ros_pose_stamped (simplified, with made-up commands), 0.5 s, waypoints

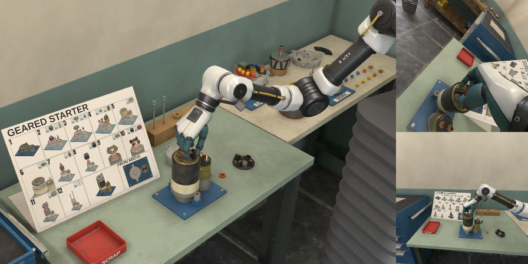R 532 -329 178, 0 0 -100, 96 28 0, 9, tips 15 29 124, 15 64 125, 6 44 70, -9 40 62, -21 40 56. Base. Camera 1197 760 1107, -44 -71 -56, -86 50 5
pose: {position: {x: 0.5317, y: -0.3285, z: 0.1776}, orientation: {x: 0.601, y: 0.799, z: -0.002, w: 0.000}}
gripper: {position: 0.0095}
thumb: {thumb_x: 0.0149, thumb_y: 0.0295, thumb_z: 0.1244}
index: {index_x: 0.0155, index_y: 0.0640, index_z: 0.1250}
middle: {middle_x: 0.0064, middle_y: 0.0439, middle_z: 0.0698}
ring: {ring_x: -0.0094, ring_y: 0.0405, ring_z: 0.0621}
little: {little_x: -0.0215, little_y: 0.0395, little_z: 0.0562}
base: {forward: 0.0000, left: 0.0000, turn_left: 0.000}

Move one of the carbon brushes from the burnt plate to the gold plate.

pose: {position: {x: 0.5307, y: -0.3288, z: 0.1893}, orientation: {x: 0.594, y: 0.804, z: 0.002, w: 0.002}}
gripper: {position: 0.0104}
thumb: {thumb_x: 0.0149, thumb_y: 0.0287, thumb_z: 0.1246}
index: {index_x: 0.0149, index_y: 0.0646, index_z: 0.1258}
middle: {middle_x: 0.0064, middle_y: 0.0438, middle_z: 0.0727}
ring: {ring_x: -0.0104, ring_y: 0.0405, ring_z: 0.0656}
little: {little_x: -0.0214, little_y: 0.0391, little_z: 0.0589}
base: {forward: -0.0001, left: -0.0001, turn_left: 0.000}
